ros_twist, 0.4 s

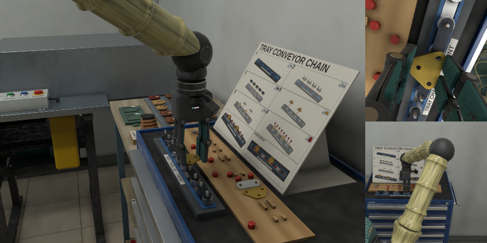R 716 -167 1030, 0 0 -100, -99 -12 0, 37. Camera 569 -935 1400, 15 92 -35, 99 -17 -1

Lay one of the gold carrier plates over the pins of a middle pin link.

twist: {linear: {x: 0.000, y: -0.001, z: -0.009}, angular: {x: 0.00, y: 0.00, z: 0.00}}
gripper: {position: 0.000}
